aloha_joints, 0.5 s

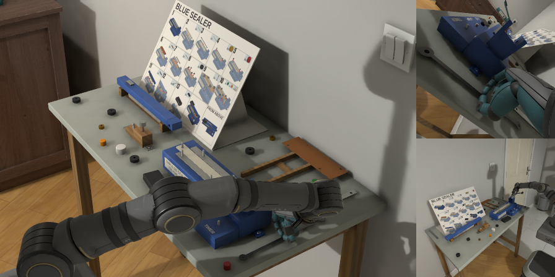R joints 28 61 18 47 22 84 -108, 572 -79 2, 1 4 -100, 8 100 4, 0, tips 15 30 90, 16 44 92, 5 36 56. Torso joints 418. Base. Camera -207 -973 1018, 46 71 -54, 84 -54 0
[0.493, 1.063, 0.319, 0.813, 0.389, 1.467, -1.878, 0.00, 0.015, 0.030, 0.090, 0.016, 0.044, 0.092, 0.005, 0.036, 0.056, 0.418, 0.000, 0.000, 0.000]

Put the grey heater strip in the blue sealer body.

[0.528, 0.743, 0.317, 1.047, 0.483, 1.333, -1.573, 0.00, 0.015, 0.033, 0.089, 0.017, 0.041, 0.090, 0.005, 0.036, 0.055, 0.418, 0.000, 0.000, 0.000]
